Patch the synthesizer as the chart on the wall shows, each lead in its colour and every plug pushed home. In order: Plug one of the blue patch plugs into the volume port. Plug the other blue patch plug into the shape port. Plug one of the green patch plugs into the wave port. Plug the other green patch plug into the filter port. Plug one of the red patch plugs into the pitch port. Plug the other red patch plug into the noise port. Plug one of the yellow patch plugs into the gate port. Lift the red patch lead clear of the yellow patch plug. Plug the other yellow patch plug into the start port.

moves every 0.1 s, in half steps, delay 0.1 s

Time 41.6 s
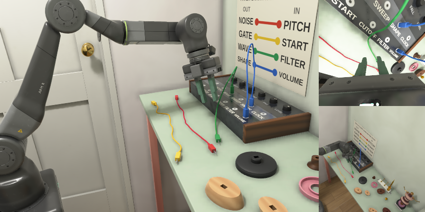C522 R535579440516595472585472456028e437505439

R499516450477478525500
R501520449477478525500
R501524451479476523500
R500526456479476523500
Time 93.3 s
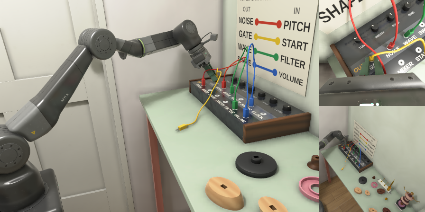C522 R552583512550585485470500404012e445530473

R502532498501500506500
R502532498
hold
hold
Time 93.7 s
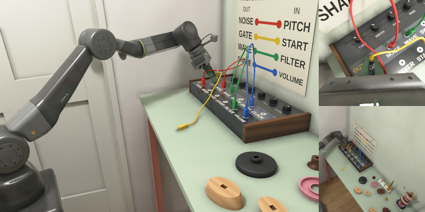C522 R552584512549586485470500404012e445531473

hold
R500510498500500502500
R500498498
R498494498
R498494498500500500500
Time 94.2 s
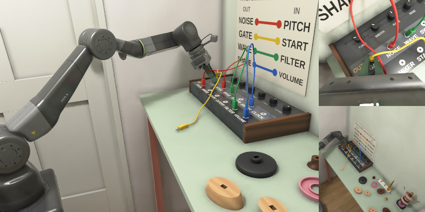C522 R553584512549586485470500404012e445531473

hold
hold
R498498498500500498510
R498500498
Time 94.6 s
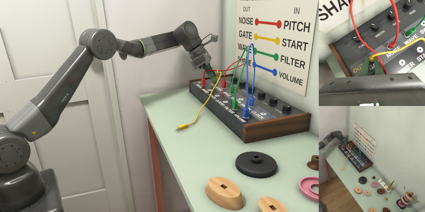C522 R553584512549586485470500404012e445530473

R500500498500500500500
hold
hold
R498498498
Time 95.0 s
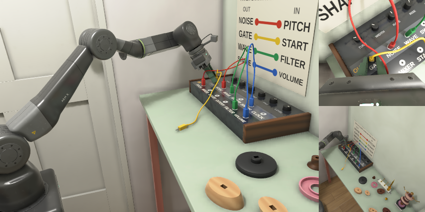C522 R553584512549586485470500404022e445530473

R498496498
R496496499
R496492499
R492488499
R486478500
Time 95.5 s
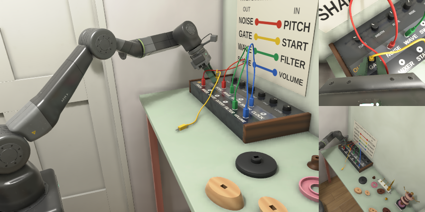C522 R552583512549586485470500404022e445530473

R478466501500498502503
R467454496499492508503
R456446492498488514500
R445438481495482521500
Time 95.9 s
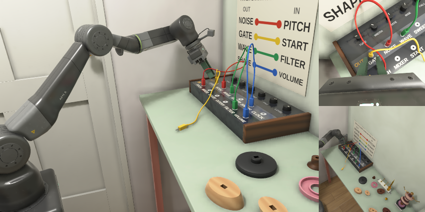C522 R547576511546588486474498403025e441524471

R439436468494478527500
R439444452494476529500
R441458438494476531500
R447476423494476531500
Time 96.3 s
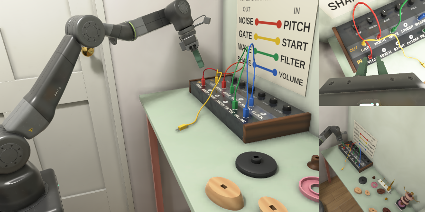C522 R534564504531594489491491401025e436515464

R454488414494476531503
R459498407492474531500
R463506406492474531500
R467512406494476531500
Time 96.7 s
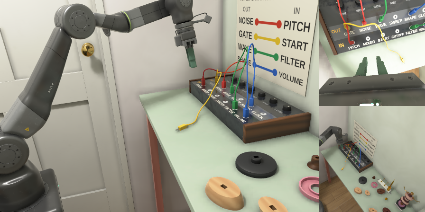C522 R525562486511599488513486402025e434509454

R468516403494476531500
R469522405492476531500
R469528409492476531500
R472538415492474531500
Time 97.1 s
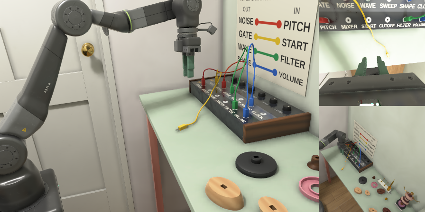C522 R519566466491598483533487407028e436507446

R475548419494474531500
R476562427494476531500
R479568434494476529500
R482568446494476527500
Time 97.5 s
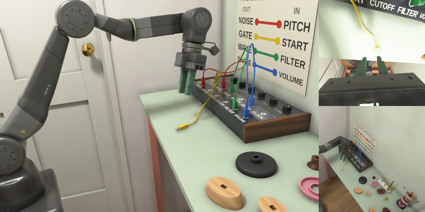C522 R514578449473593476552493415028e441509443

R484562458493480523500
R490546469494486517500
R493530481497492510500
R495512491499496504500
